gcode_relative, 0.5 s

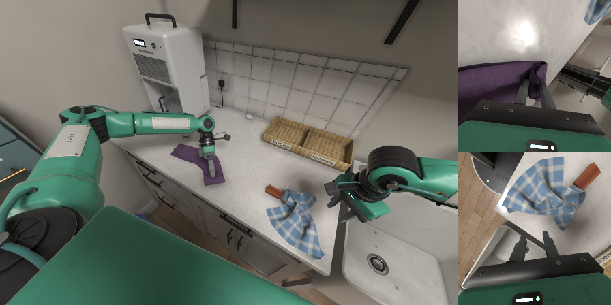R 428 -194 123, 1 1 -100, 79 61 1, 35. L 473 246 30, -54 -38 -75, -62 -42 66, 25. Base. Head 22 46. Camera 130 31 576, 64 26 -72, 37 -93 0

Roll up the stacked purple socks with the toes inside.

T2 G91 G1 X6.7 Y4.5 Z11.7 A2.2 B-3.0 C0.0 S29.4
